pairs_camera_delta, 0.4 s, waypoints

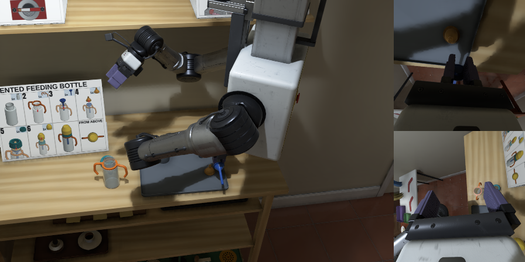R -275 -171 1391, -69 73 7, -25 -32 91, 94. L 83 114 1637, -5 72 69, 99 -5 13, 20. Base. Camera 1253, 5 -75 -66

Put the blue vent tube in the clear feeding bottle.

R: position x=+0 y=+0 z=+0 | L: position x=-47 y=-54 z=-66 rotation rx=+11.9 ry=+4.0 rz=+0.9 grip=-20
